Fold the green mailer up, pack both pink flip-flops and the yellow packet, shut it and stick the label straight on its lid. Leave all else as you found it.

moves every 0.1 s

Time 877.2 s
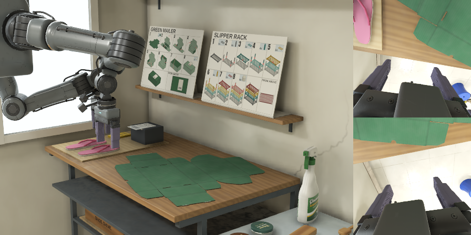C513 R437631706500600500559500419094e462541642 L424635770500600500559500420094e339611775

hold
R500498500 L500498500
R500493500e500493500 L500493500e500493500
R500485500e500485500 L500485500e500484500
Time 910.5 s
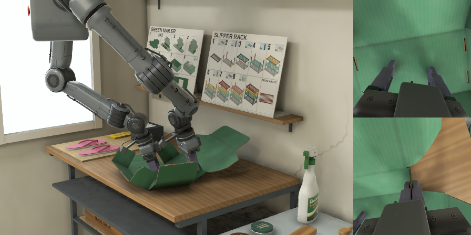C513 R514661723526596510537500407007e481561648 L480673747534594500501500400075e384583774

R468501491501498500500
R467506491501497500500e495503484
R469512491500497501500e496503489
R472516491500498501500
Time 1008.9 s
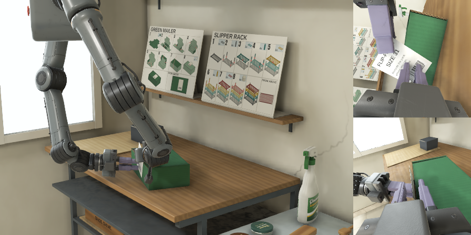C513 R465646729471524593595500530030e460569619 L462659735599509506491600499015e379581756

hold
hold
hold
hold
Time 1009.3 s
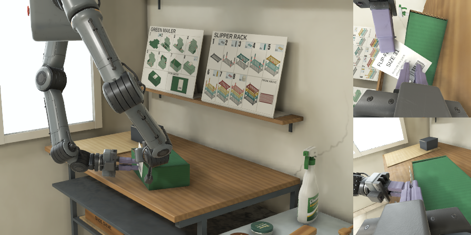C513 R465646729471524593595500530004e460569619 L462659735599509506491600499015e379581756

hold
hold
hold
L494498505501501502500
L481496514501502506500
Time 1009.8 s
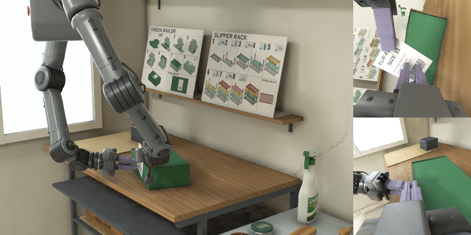C513 R466646728471524593595500530004e460569619 L461659737599511505489599500015e377581759

L476494521501504510500
L482490521501505513500e474490571
L491487519500506515500e483486571
L495486517500506516500
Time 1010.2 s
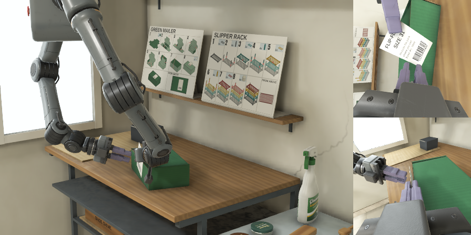C513 R466646729471524593595500530004e460569619 L453654746595532498468595503015e366577787

L497485517501506516500
L498485517501507516500
L504487516501507516500
L514489515501506515500
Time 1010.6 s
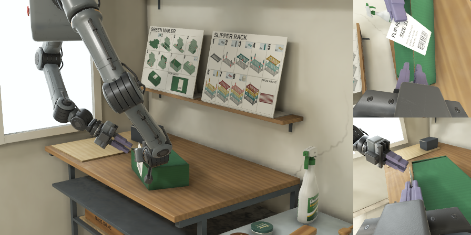C513 R465646729471524593595500530004e460569619 L454649753583555490446584509015e365568810

L524492513500506515500
L530495512500506514500
L528501509501504511500
L518511506501502507500
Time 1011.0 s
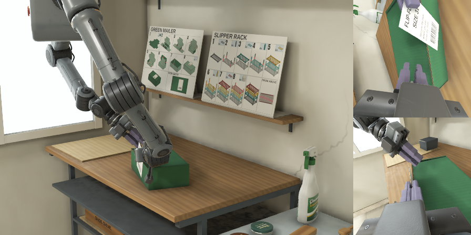C513 R466646729471524593595500530004e460569619 L465647758572568486433573514015e374564821

L508515502500501504500
L503512501
L501507500
hold
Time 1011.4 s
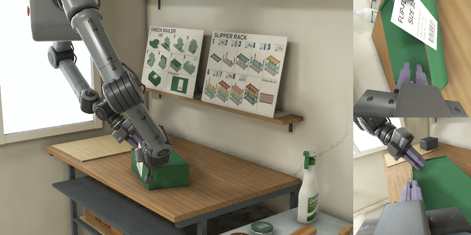C513 R465646729471524593595500530004e460569619 L467652758569570485431571515014e376566820

hold
hold
R499500500
R497500499
R497500499
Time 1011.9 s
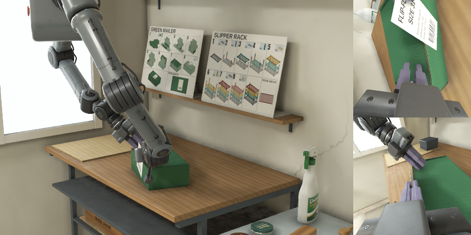C513 R465646729471524593595500530004e460569619 L467652758569571485431571515014e376566820

R497500499
R497501499
R496501499
R496501499
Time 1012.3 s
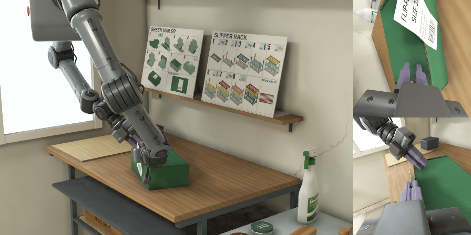C513 R464646728471524593595500530004e460569618 L467652758569571485431571515014e376566820

R496501499
R496501499
R496501499
hold
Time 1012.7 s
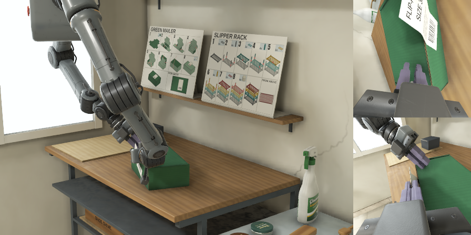C513 R462647728471524593595500530004e459569618 L467652758569571485431571515014e376566820

hold
hold
R499500500500500499500
R498501500501502496500
R496501499502503493500
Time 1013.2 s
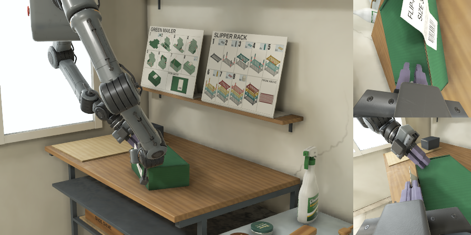C513 R461647728473525593596497529004e458569617 L467652758569571485431571515014e376566820

R496501499503503493500
R496501499503503493500
R496502499502504493500
R496502499502504493500
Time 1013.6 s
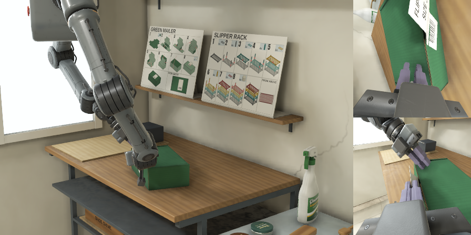C513 R459648727480524595596485524004e453570614 L467652758569571485431571515014e376566820

R496502499502503493500
R496502500502503493500
R496502500503503492500
R496502500503503492500
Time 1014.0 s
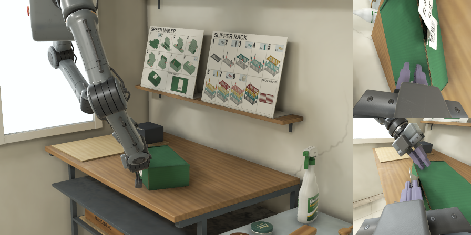C513 R458648727487522597595474519004e449571613 L467652758569571485431571515014e376566820

R496502499502503494500
R496501499502503495500e496501499
R497500499502502496500e497500499
R497500499501502496500
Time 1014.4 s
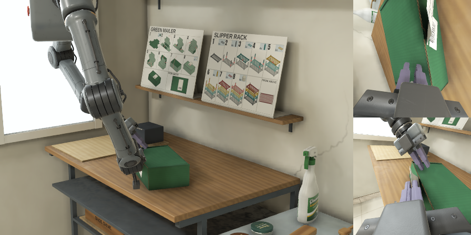C513 R456649727493520598593465514004e447572613 L467652758569571485431571515015e376566820

R495500498501502496500
R494500498501501497500
R495500498501501497500
R495500498502502496500
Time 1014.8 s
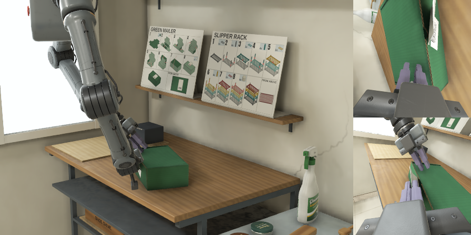C513 R455649727497519598591459511004e445572612 L467652758569571485431571515015e376565820

R494500498502502496500
R496501498501502496500 L500503501500500500500
R497500499501502496500
R496500499501501496500
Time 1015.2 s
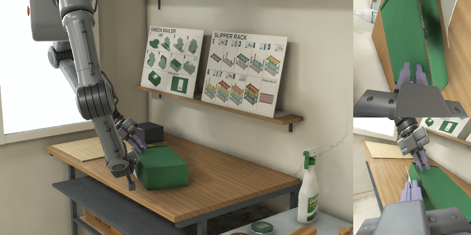C513 R453649726501517599589454508004e442573612 L467652758569570485431571515014e376565820

R497500499501501497500
hold
hold
hold
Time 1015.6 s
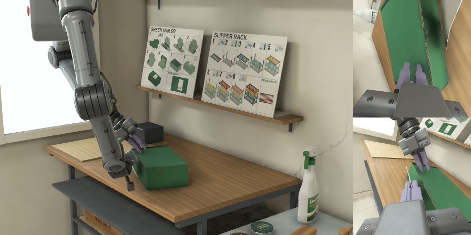C513 R452649726502516599587451506004e441573612 L467652758569570485431571515014e376565820

R503493503494499505500
R506485505489497510500
R508481504487497511500
R507481504487497511500
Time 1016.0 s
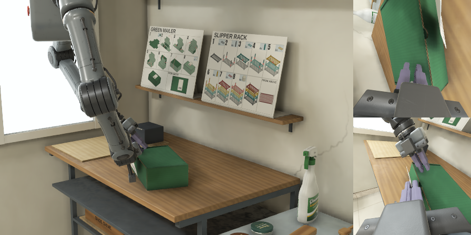C513 R454644727497529596592463514004e445569607 L467652758569570485431571515014e376565821

R506481504487497511500
R507480504487496511500
R506480504487496511500
R507481504487497511500
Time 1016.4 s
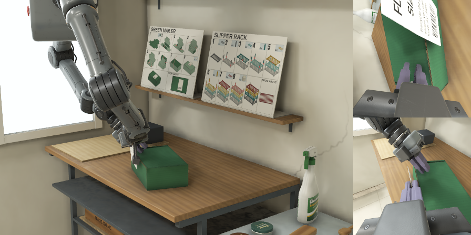C513 R457635729486546588596483524004e454564604 L467652758569570485431571515014e376565820

R507482504487497511500
R508483504488497512500
R510486505489497513500
R512491505490497514500
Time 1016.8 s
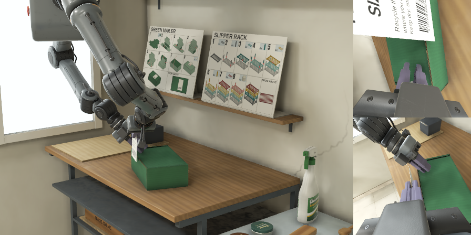C513 R461628731473557577595506529004e464561608 L467652758569570485431571515014e376565820

R515496506492498515500
R517500506493499516500
R519502506494500516500
R519503506494500516500
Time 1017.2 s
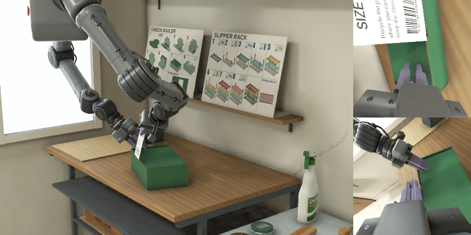C513 R468627733458557571590532529004e473560619 L467652758569570485431571515014e376565820

R519504506494500517500
R519503507495500517500
R519503507495500516500
R518503506495500515500
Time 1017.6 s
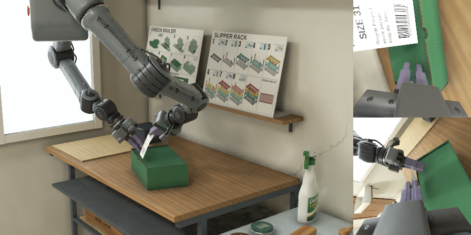C513 R476629736444550566579556525004e480559633 L467652758569570485431571515014e376565820

R511501504496500509500
R504500502
R500501499500500500500
hold
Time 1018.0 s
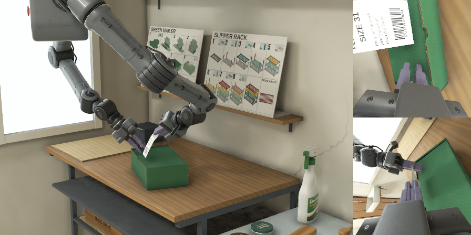C513 R479629737440547565574563523004e483558639 L467652758569570485431571515014e376565820

R500500500
hold
hold
R500503501501493500500 L500502500500500500486
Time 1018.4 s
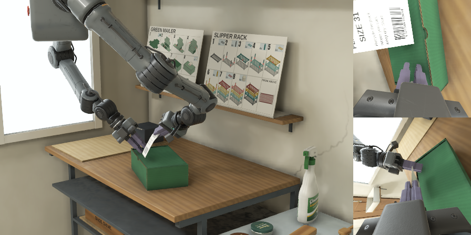C513 R479629737440547565574563523004e483558639 L467652758569570485431571515014e376565820

R501505502502487499500
R504506504501490499500
R504509501 L500501500
R507509501 L501491498500500500500
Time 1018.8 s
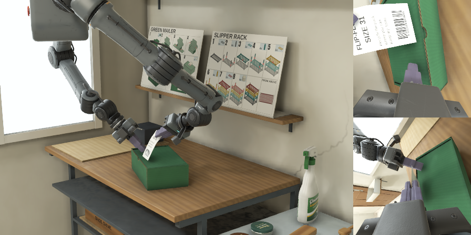C513 R481632738432546557571562534004e487555653 L467652758569570485431571515000e376566820

R510508503 L501484497
R512510505 L503486493500498500500
R512513504 L505492485500496500500
R511515503e496494535 L507497479500496500500
